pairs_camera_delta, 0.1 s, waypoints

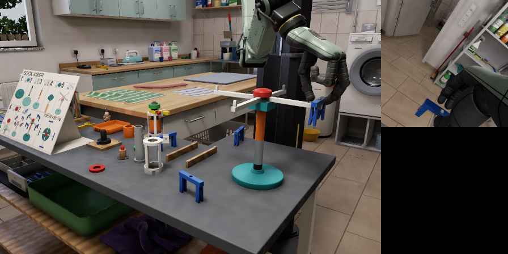R 314 -76 737, 2 96 26, 78 15 -61, 24, tips 20 34 149, 31 78 150, 8 78 150, -13 50 77. Base. Camera 402, 0 -96 -28

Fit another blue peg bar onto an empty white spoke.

position x=+0 y=+1 z=+0 grip=-1 thumb thumb_x=+0 thumb_y=+0 thumb_z=+0 index index_x=+0 index_y=-1 index_z=+0 middle middle_x=+0 middle_y=+0 middle_z=+0 ring ring_x=+0 ring_y=-2 ring_z=+3 | base forward=+0 left=+0 turn_left=+0.0
